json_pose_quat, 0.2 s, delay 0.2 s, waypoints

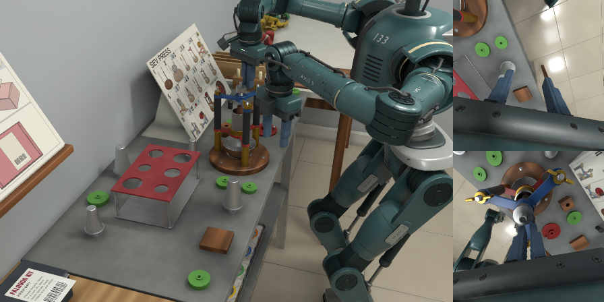R 453 -35 247, 0 0 -100, 63 -78 0, 7. L 410 234 222, 0 0 -100, -57 82 0, 50. Base. Camera 598 1271 828, -5 -85 -53, -100 6 1
{"right": {"position": [0.453, -0.035, 0.247], "rotation": [0.001, -0.942, -0.335, 0.001], "gripper": 0.007}, "left": {"position": [0.410, 0.234, 0.222], "rotation": [0.000, 0.298, -0.954, 0.001], "gripper": 0.050}, "base": [0.000, 0.000, 0.000]}

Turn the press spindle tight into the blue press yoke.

{"right": {"position": [0.455, -0.033, 0.247], "rotation": [-0.006, -0.943, -0.334, -0.001], "gripper": 0.000}, "left": {"rotation": [0.000, 0.297, -0.955, 0.001]}, "base": [0.000, 0.000, -0.001]}
